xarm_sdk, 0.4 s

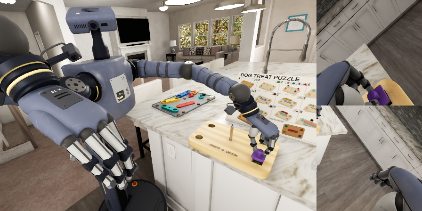R 366 -440 1232, 0 0 -100, 100 0 0, 96, tips 15 -12 123, 21 106 124, 4 106 125, -13 107 122, -28 104 102. L 705 -54 1003, 0 0 -100, -87 50 0, 5, tips 16 -33 124, 16 -61 125, 6 -45 63, -10 -43 56, -22 -41 51. Base. Camera 540 -584 1409, -35 85 -40, 94 34 -9
right.set_servo_cartesian([366.1, -439.9, 1232.3, -180.0, -0.1, 90.0])
right.set_gripper_position(850)
right.move_thumb(14.9, -12.0, 123.1)
right.move_index(21.1, 105.6, 124.2)
right.move_middle(3.9, 106.3, 125.3)
right.move_ring(-12.5, 106.7, 121.6)
right.move_little(-28.2, 104.4, 102.2)
left.set_servo_cartesian([705.4, -54.0, 1003.1, -180.0, -0.1, -120.1])
left.set_gripper_position(47)
left.move_thumb(15.8, -32.7, 124.1)
left.move_index(16.0, -61.3, 125.4)
left.move_middle(6.4, -44.7, 63.2)
left.move_ring(-10.0, -42.8, 55.9)
left.move_little(-21.9, -41.4, 51.0)
base.move(0.0, 0.0, 0.0)

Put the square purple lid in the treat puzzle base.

right.set_servo_cartesian([366.1, -439.7, 1232.6, -180.0, 0.0, 90.0])
left.set_servo_cartesian([705.8, -52.9, 984.0, -180.0, -0.1, -120.6])
left.set_gripper_position(0)
left.move_thumb(17.2, -49.7, 118.6)
left.move_index(18.3, -45.5, 119.6)
left.move_middle(6.4, -44.2, 63.8)
left.move_ring(-10.1, -43.0, 55.8)
left.move_little(-21.3, -41.0, 51.2)
base.move(-0.1, 0.0, 0.0)
